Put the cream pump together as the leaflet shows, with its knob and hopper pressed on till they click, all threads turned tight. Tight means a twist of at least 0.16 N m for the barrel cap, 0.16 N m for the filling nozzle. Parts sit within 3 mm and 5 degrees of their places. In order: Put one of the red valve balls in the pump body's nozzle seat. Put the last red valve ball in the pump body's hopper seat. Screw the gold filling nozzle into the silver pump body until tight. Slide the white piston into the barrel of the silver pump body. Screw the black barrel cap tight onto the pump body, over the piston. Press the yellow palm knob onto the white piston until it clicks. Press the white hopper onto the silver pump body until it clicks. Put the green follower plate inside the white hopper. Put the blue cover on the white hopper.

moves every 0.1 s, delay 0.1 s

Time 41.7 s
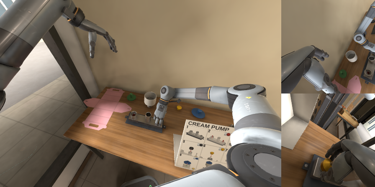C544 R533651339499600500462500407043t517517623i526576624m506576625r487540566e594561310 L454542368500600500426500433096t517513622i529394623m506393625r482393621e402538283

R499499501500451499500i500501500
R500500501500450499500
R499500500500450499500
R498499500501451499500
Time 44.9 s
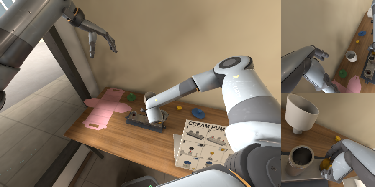C544 R532651339499600501575500566032t516523623i526570624m506572624r487540560e577541320 L454542368500600500426500433096t517513622i529394623m506393625r482393621e402538283

R502500500499549501500r500501498
R502500499499549500500
R502500498500549500500e497516501
R502500498500549501500m500488497r500501499
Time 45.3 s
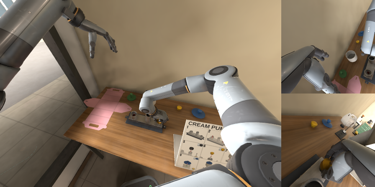C544 R533651339500600501600500496032t516523623i526570624m506572624r487541558e573550321 L454542368500600500426500433096t517513622i529394623m506393625r482393621e402538283

R502500498500549501500 L501499499
R502500498500548501500
R502500497500548501500
R502500497500549501500
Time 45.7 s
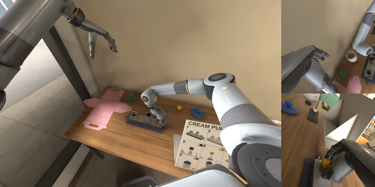C544 R533651339500600501570500429032t516522623i526569624m506571624r487542557e575556320 L454542368500600500426500433096t517513622i529394623m506393625r482393621e402538283

R501500497500549501500
R501500497501549501500e524504488
R501500497501549501500 L500499498
R501500497501548501500
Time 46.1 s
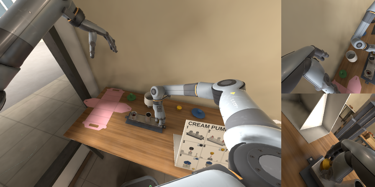C544 R533651339501600500502500400032t516522623i526569624m506571624r487542557e583561316 L454542368500600500426500433096t517513622i529394623m506393625r482393621e402538283

R501501498501548501500
R501501498501549501500
R501500498501546501500
R501501498501540501500t504524494i499492498r500501499
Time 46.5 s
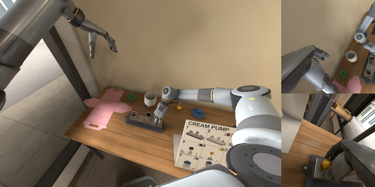C544 R533652339500600500434500425032t515522623i526569624m506572624r487542557e597561308 L454542368500600500426500433096t517513622i529394623m506393625r482393621e402538283

R501501499501528500500
R501500499501512500500
hold
R501501499501500500500
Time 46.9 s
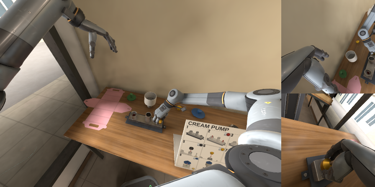C544 R533651339500600499413499451032t515523623i526570624m506572625r486543556e604559301 L454542368500600500426500433096t517513622i529394623m506393625r482393621e402538284

hold
R501500499t504520495i499492498m500489496
Rt502510498i500496499m500494498
Rt500501500i500499500m500499500
Rt500499500i500501500m500501500
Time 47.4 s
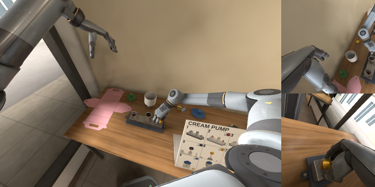C544 R533651339499600500413499452032t516523623i526570624m506572625r486543556e605559301 L454542368500600500426500433096t517513622i529394623m506393625r482393621e402538283

Rt500499500i500502500m500501500
Rt500498500i500502500m500502500
Rt500497500i500503500m500502500
Rt500496500i500503500m500503500
Ri500502500m500503500
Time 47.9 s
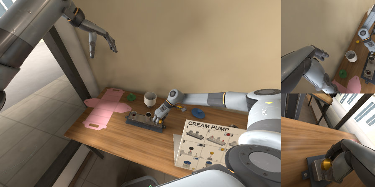C544 R533652338500600500413500451038t515520623i526573624m506576625r486543556e605559301 L454542368500600500426500433096t517513622i529394623m506393625r482393621e402538283

Rm500501500r500499502
Rt501499500i500501500m500499500r500499505
R499500500500492500500t501500500r500499505
R500500500500478500500i500501500r500499505e487502513
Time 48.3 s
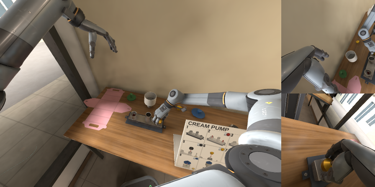C544 R533652338500600500414500450043t516517623i526575624m506577625r487542559e605559301 L454542368500600500426500433096t517513622i529394623m506393625r482393621e402538284

R500500501500465500500r500499505
R499500501500456499500r500499504
R499500501500452499500i500501500r500499503
R500499501500451499500r500499502
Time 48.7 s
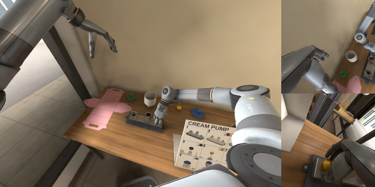C544 R533652339499600501454500411043t516517623i526576624m506577625r487541565e596561308 L454542368500600500426500433096t517513622i529394623m506393625r482393621e402538283

R499499501500451499500
R499500500500450499500
R499500500500450499500e473492515
R499500501500451498500
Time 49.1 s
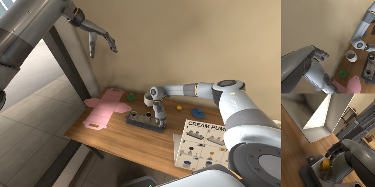C544 R533652339499600500527501404043t516517623i526577624m506577625r487540567e583561317 L454542368500600500426500433096t517513622i529394623m506393625r482393621e402538283

R499499501500451498500
R499499500500450499500
R499500500501450500500
R499500500501451499500
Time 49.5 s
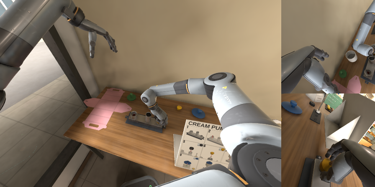C544 R533651339499600500586501449043t516517623i526577624m506577625r487540567e575556321 L454541368500600500426500433096t517513622i529394623m506393625r482393621e402538283

R498500500500451499500
R498500500500451499500e497481501
R499499500500451499500
R499499499500452499500
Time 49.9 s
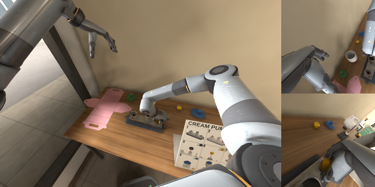C544 R532652339500600500598500522043t516517623i526577624m506577625r487540567e573549322 L454542368500600500426500433096t517513622i529394623m506393625r482393621e402538283

R499500499501452500500
R499500500501451500500
R500499499500454499500
R500499499500461499500
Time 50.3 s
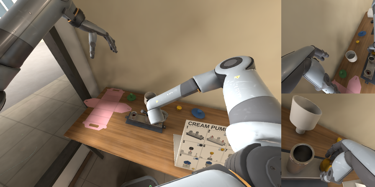C544 R532652339500600500557500582043t516517623i526577624m506577625r487540567e578541319 L454542368500600500426500433096t517513622i529394623m506393625r482393621e402538283

R500500500500473500500
R500500500500488500500
hold
hold
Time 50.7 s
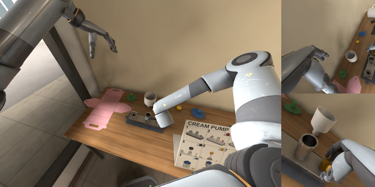C544 R532652339500600500526500596043t516517623i526577624m506577625r487540567e583536316 L454542368500600500426500433096t517513622i529394623m506393625r482393621e402538284

Rt501503500i500498500m500497499
Rt501508500i499492500m500491500
Rt500505500i499494500m500494500
Rt500505499i500499500m500498499r500500499
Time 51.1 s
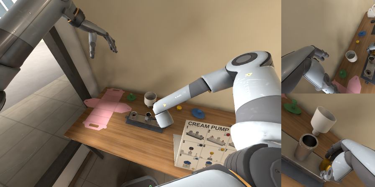C544 R532652339500600500527500596035t517520624i526572624m506572625r487540567e583536316 L454542368500600500426500433096t517513622i529394623m506393625r482393621e402538283

Rt501514497i500498499m500496497r500500497
Rt502522494i499493498m500492496
R500500501500502500500i499492498m500491497r500500497
R500499501501515500500t502522494i499490498m500489497r500500497
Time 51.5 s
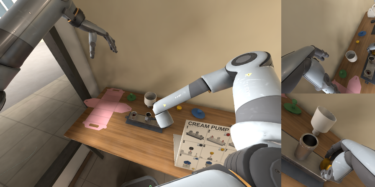C544 R532652339500600500527500596032t517523623i526571624m506572624r487540564e583536316 L454542368500600500426500433096t517513622i529394623m506393625r482393621e402538284

R500499502501529501500r500500497e486510508
R501500502500540501500r500500497
R501499501499547500500r500500497
R501499501499549500500 L500500500
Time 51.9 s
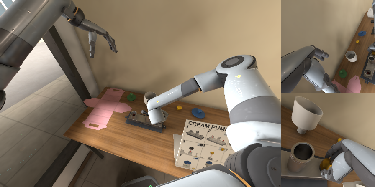C544 R532651339499600500568500573032t516523623i526570624m506572624r487540560e578540319 L454541368500600500426500433096t517513622i529394623m506393625r482393621e402538284

R501500500500549501500r500501498
R502500500500550501500
R502500499500550501500
R502500499500549500500r500501499
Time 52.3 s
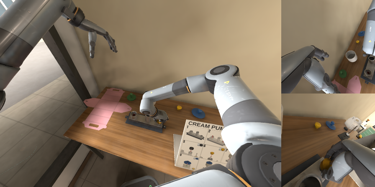C544 R532652339499600500599500515032t516523623i526570624m506572624r487541558e574549321 L454542368500600500426500433096t517513622i529394623m506393625r482393621e402538283

R502500499499548501500e501514499
R502500498500548501500
R502500498500549501500r500501499
R502500498500549501500
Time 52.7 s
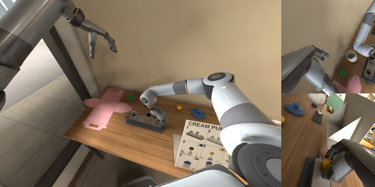C544 R533652339500600501577500436032t517523623i526570624m506571624r487542557e574556321 L454542368500600500426500433096t517513622i529394623m506393625r482393621e402538283

R502500498500549501500
R501500498500549501500
R501500497501549501500
R501500497501549501500
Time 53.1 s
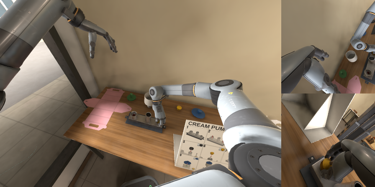C544 R533652339500600500512500401032t517523623i526570624m506571624r486543556e582561317 L454542368500600500426500433096t517513622i529394623m506393625r482393621e402538283

R501500498501549501500
R501500498501549501500e532494479
R501500498501548501500
R501500498501542501500
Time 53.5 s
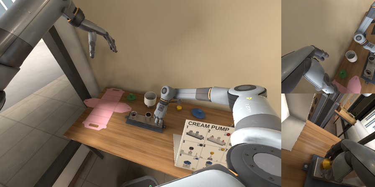C544 R533651339500600500441500420032t516523623i526570624m506572624r486543556e595561309 L454541368500600500426500433096t517513622i529394623m506393625r482393621e402538283

R501500499501535501500
R501500499501520500500
R501500500501506500500
hold
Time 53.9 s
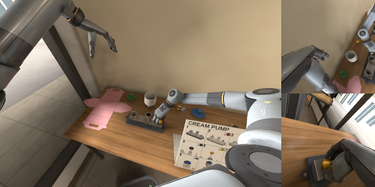C544 R533651339500600499413499451032t515523623i526570624m506572624r486543556e604558302 L454541368500600500426500433096t517513622i529394623m506393625r482393621e402538284

R501500500501500500500
Rt503516497i499493499m500491498
Rt501506499i500498499m500497499
Rt500499500i500501500m500501500
Rt500499500i500501500m500501500
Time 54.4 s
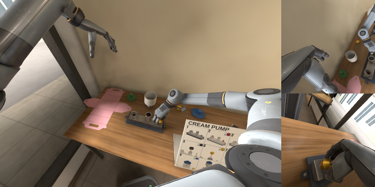C544 R533651339499600500413499451034t516522623i526572624m506574624r486543556e604558301 L454541368500600500426500433096t517513622i529394623m506393625r482393621e402538284

Rt500498500i500501500m500501500
Rt500498500i500502500m500502500
Rt500497500i500503500m500503500
hold
R500500499500497500500t500497500i500501500m500501500r500500501
R500500500500485500500t501498500m500499500r500499505
R499500500500471500500i500501500r500497506
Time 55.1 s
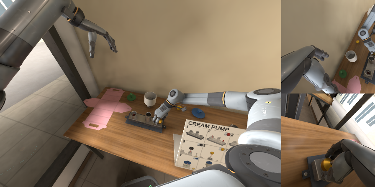C544 R533652339500600500414500450041t516518623i526575624m506577624r486543557e604558301 L454541368500600500426500433096t517513622i529394623m506393625r482393621e402538283

R498500500500460499500r500498507
R499499501500454499500r500499505
R499499502500451499500r500500504
R499499501500451499500
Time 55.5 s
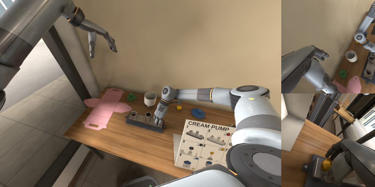C544 R533652339499600501454500411042t516517623i526576624m506576624r487540564e594561309 L454541368500600500426500433096t517513622i529394623m506393625r482393621e402538283

R499499501500451499500
R499500501500450499500e470493517
R499500500500450499500
R499499500500451499500
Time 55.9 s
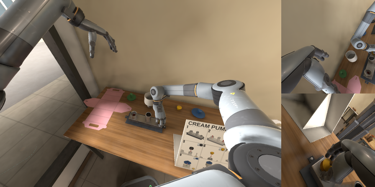C544 R533652339499600501517501401042t517517623i526576624m506576624r487540566e582560317 L454541368500600500426500433096t517513622i529394623m506393625r482393621e402538283

R498499500500451499500
R498500500501450499500
R499500500501450499500
R498499500500451499500
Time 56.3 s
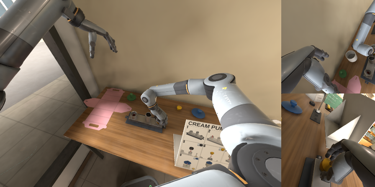C544 R533652339499600500586501448042t517517623i526576624m506576624r487540566e575556321 L454542368500600500426500433096t517513622i529394623m506393625r482393621e402538283

R498499500500451499500
R499500500500451499500
R499500499500452499500e505479498
R499500499501452499500
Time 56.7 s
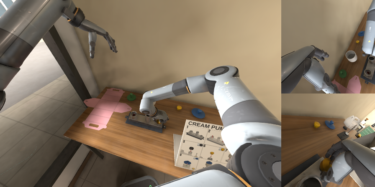C544 R532652340500600500598500522042t517517623i526576624m506576624r487540566e574549321 L454542368500600500426500433096t517513622i529394623m506393625r482393621e402538283

R499499499501451500500
R500499499500452499500
R500500499500458499500
R500500500500466500500e514485491
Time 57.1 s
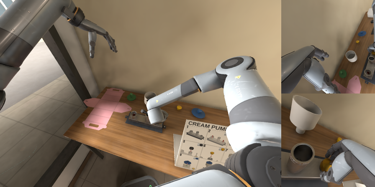C544 R532651339500600500557500582042t517517623i526576624m506576624r487540566e579540319 L454541368500600500426500433096t517513622i529394623m506393625r482393621e402538284

R500500500500480500500
hold
hold
hold
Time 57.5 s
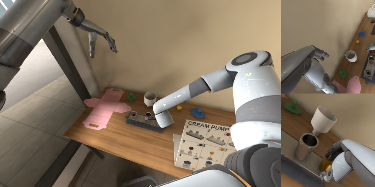C544 R532652339500600500526500596042t517517623i526576624m506576624r487540566e583536316 L454542368500600500426500433096t517513622i529394623m506393625r482393621e402538284

Rt500502500i500498500m500498500
Rt500508500i499492500m500492500
Rt500505500i499495500m500495500
Rt501506499i500499500m500498499r500500499
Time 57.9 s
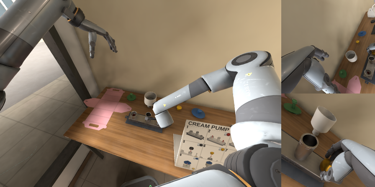C544 R532652339500600500527500596038t517519623i526574624m506574624r487540566e583536316 L454542368500600500426500433096t517513622i529394623m506393625r482393621e402538283

Rt501513497i500497499m500496498r500500497
Rt502522495i499492499m500491497
R500499501500502500500i499492498r500500497
R500499501500514500500t502522495i499490498m500488497r500500497
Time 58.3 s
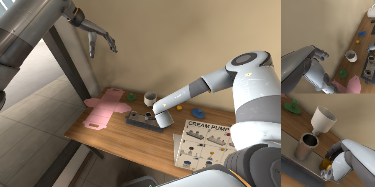C544 R532652339500600500527500596033t517522623i526571624m506572624r487540565e583536316 L454542368500600500426500433096t517513622i529394623m506393625r482393621e402538284

R501499502501529500500
R501499502500540501500t502522494r500500497
R501500501500547501500r500500497
R501500501500549500500
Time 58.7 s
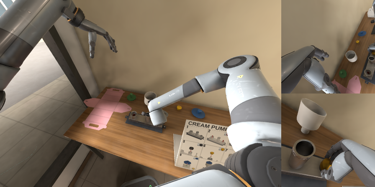C544 R532652339500600500554500584032t517523623i526570624m506571624r487540561e579541319 L454542368500600500426500433096t517513622i529394623m506393625r482393621e402538284

R502500500500550500500r500501498e487519506 L501500500
R502500500500550501500
R503500499500549501500
R503500499500549501500r500501499
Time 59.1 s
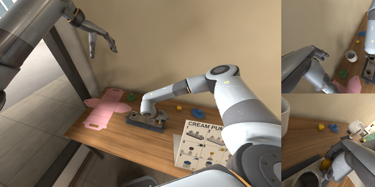C544 R533652339500600501599500515031t516523623i526570624m506572624r487541558e574550321 L454542368500600500426500433096t517513622i529394623m506393625r482393621e402538283

R503500498499549501500
R502500498500549501500
R502500498500549501500
R502500497500548501500
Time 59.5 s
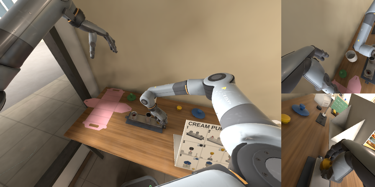C544 R533652339500600501582500443031t516522623i526570624m506571624r487542557e575557320 L454542368500600500426500433096t517513622i529394623m506393625r482393621e402538283

R502500497500548501500e516507493
R502500497500549501500
R502500497500549501500
R501500497500549501500
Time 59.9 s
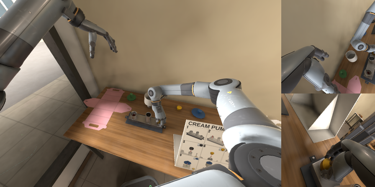C544 R533652339500600500521500402031t516522623i526569624m506571624r487542557e582561317 L454542368500600500426500433096t517513622i529394623m506393625r482393621e402538283

R501500497501549500500
R501500497501549500500
R501500498501548501500
R501500498501543501500
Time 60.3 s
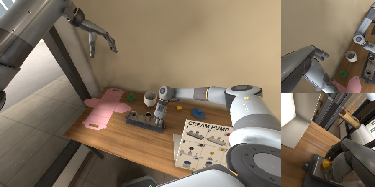C544 R533652339500600500449500414031t515522623i526569624m506571624r487542557e595562309 L454542368500600500426500433096t517513622i529394623m506393625r482393621e402538283

R501500498501535501500
R501500499501520501500
R501500499501507500500t505523494m500488496r500501499
hold
